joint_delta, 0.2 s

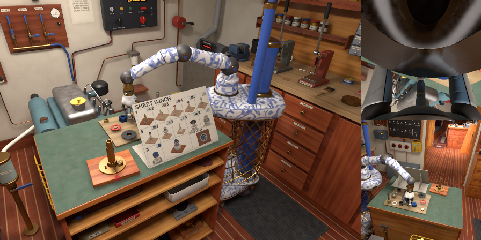R joints -22 64 -13 54 8 63 -17, 669 167 29, 0 -10 -99, 87 49 -5, 34, tips 0 -25 147, 21 12 146, -22 12 146. Torso joints 572. Base. Camera 482 1456 793, -7 -85 -53, -100 6 3

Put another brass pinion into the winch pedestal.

R500501500499500500500488t500509500i494496500m507496500 B500500500
